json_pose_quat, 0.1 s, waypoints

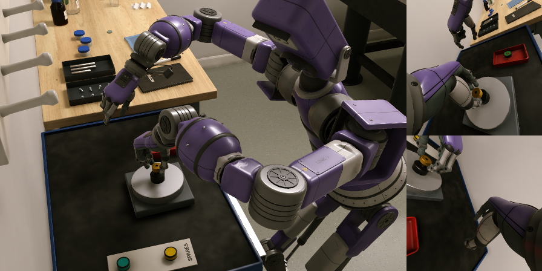R 563 -245 127, 29 -18 -94, 75 65 11, 35, tips 16 12 124, 15 81 125, 6 43 74, -10 40 66. L 499 -37 95, 0 0 -100, -53 85 0, 29, tips 15 -24 124, 24 -68 126, 6 -68 125, -10 -40 65. Base. Camera 665 862 888, -25 -75 -61, -95 32 -1
{"right": {"position": [0.563, -0.245, 0.127], "rotation": [0.174, 0.415, 0.893, -0.022], "gripper": 0.035, "thumb": [0.016, 0.012, 0.124], "index": [0.015, 0.081, 0.125], "middle": [0.006, 0.043, 0.074], "ring": [-0.010, 0.040, 0.066]}, "left": {"position": [0.499, -0.037, 0.095], "rotation": [0.003, -0.277, 0.961, 0.002], "gripper": 0.029, "thumb": [0.015, -0.024, 0.124], "index": [0.024, -0.068, 0.126], "middle": [0.006, -0.068, 0.125], "ring": [-0.010, -0.040, 0.065]}, "base": [0.000, 0.000, 0.000]}

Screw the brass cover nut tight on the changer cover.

{"right": {"position": [0.563, -0.246, 0.125], "rotation": [0.174, 0.413, 0.894, -0.021], "gripper": 0.036, "ring": [-0.010, 0.041, 0.065]}, "left": {"position": [0.497, -0.036, 0.093], "rotation": [0.000, -0.390, 0.921, 0.000], "gripper": 0.028, "thumb": [0.017, -0.025, 0.124], "index": [0.024, -0.068, 0.125], "ring": [-0.010, -0.041, 0.065]}}
